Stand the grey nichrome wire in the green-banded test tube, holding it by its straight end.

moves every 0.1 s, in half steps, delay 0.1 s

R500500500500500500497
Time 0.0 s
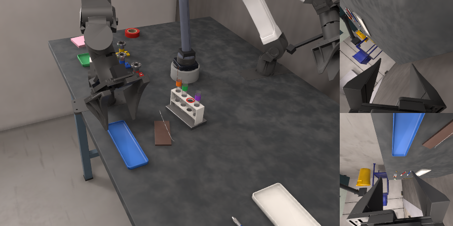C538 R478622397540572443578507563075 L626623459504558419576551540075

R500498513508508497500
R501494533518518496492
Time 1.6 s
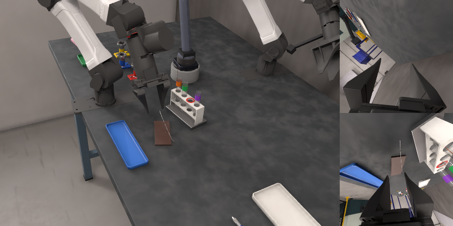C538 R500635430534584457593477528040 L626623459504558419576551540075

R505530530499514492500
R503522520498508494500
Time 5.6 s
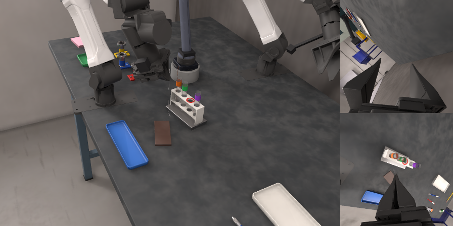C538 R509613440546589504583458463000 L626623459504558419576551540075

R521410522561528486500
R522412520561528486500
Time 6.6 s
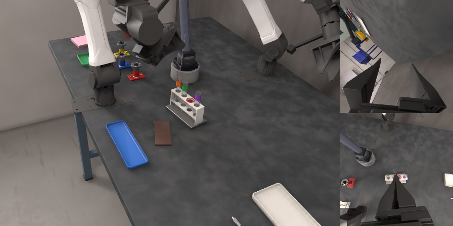C538 R516591441564570532561480423000 L626623459504558419576551540075

R521464505552526485500
R520476503545524484500
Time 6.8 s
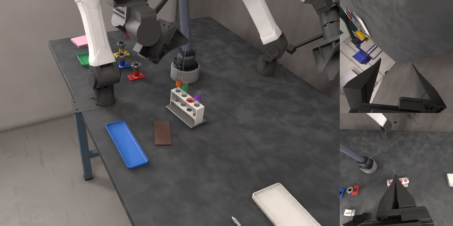C538 R518587441569564535555487418000 L626623459504558419576551540075

R518482504535518485500
R517484507526514484500
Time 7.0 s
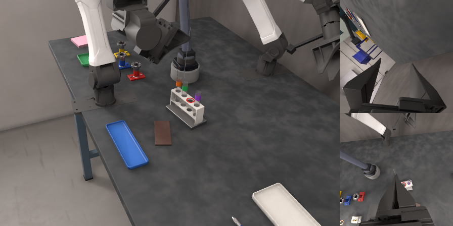C538 R519586442571558539551496414000 L626623459504558419576551540075

R512488509519510487500
R508494510514506491500
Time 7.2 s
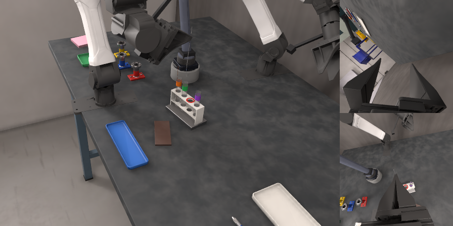C538 R520586442574554540547501412000 L626623459504558419576551540075

R504494511
R503494509
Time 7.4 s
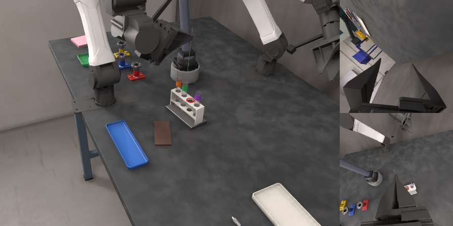C538 R520586443576551541546503411000 L626623459504558419576551540075

hold
hold
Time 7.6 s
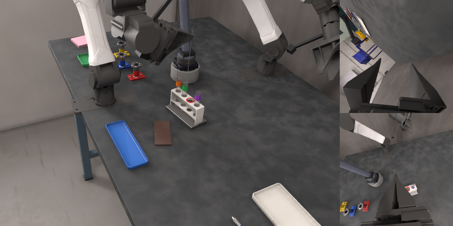C538 R521585443576550541545504411000 L626623459504558419576551540075

R501500508
R498506511500500494500
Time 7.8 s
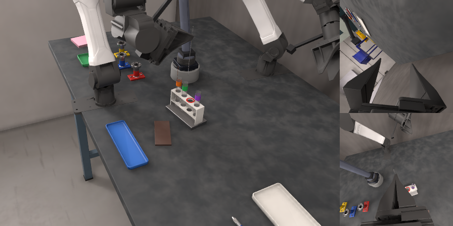C538 R521585443576550541545504411000 L626623459504558419576551540075

R496514512
R494520513497500492500
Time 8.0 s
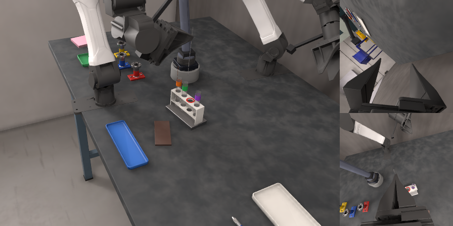C538 R520586444577550541545504411000 L626623459504558419576551540075

R496520508
R497518503
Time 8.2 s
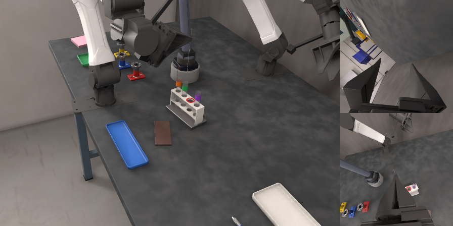C538 R520588444577549541545504411000 L626623459504558419576551540075

R498514501
R498510501
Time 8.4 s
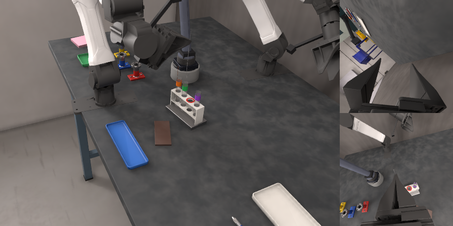C538 R520590445577549541545504411000 L626623459504558419576551540075

hold
hold
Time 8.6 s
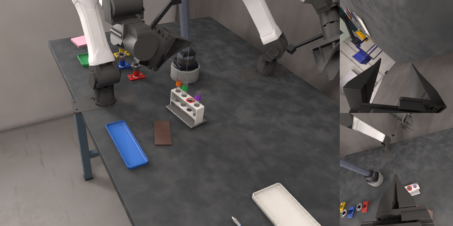C538 R520591445577549541545505411000 L626623459504558419576551540075

hold
hold
R499508498499500496500
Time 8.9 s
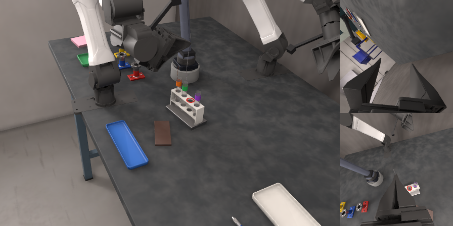C538 R520591445577549541545504411000 L626623459504558419576551540075

R500520494498500501500
R503534490494500502500
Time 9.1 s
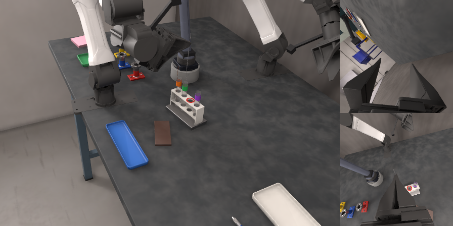C538 R520591445577549541545505411000 L626623459504558419576551540075

R507544485490500502500
R508556482
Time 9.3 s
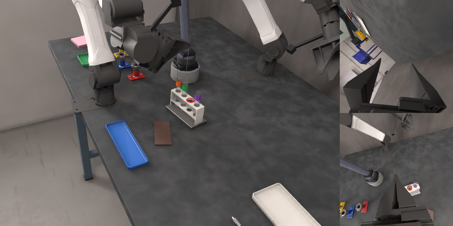C538 R520592444577549541545505411000 L626623459504558419576551540075

R510566480
R508576482492502501500
